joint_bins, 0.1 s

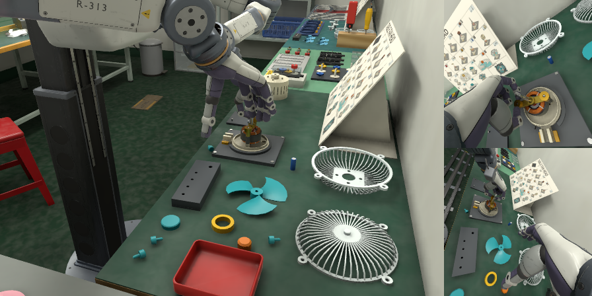R joints 108 75 -118 118 105 -44 -27, 458 -259 193, 0 -1 -100, 49 87 0, 96, tips 15 -12 123, 21 106 124, 4 106 125, -13 107 122, -28 104 102. L joints 67 22 -100 118 30 -101 113, 430 33 65, -2 1 -100, -96 -26 2, 3, tips 12 -33 106, 24 -59 108, 6 -44 74, -10 -41 66, -22 -40 59. Torso joints 729. Base. Camera 628 -820 459, -28 83 -48, 95 32 0

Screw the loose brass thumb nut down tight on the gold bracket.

128 128 128 128 128 128 128 255 128 128 128 128 128 128 128 128 128 128 128 128 128 128 128 128 128 128 128 128 128 128 0 127 132 129 129 126 130 128 128 128 128 128 128 128 128 128 128 128 128 128
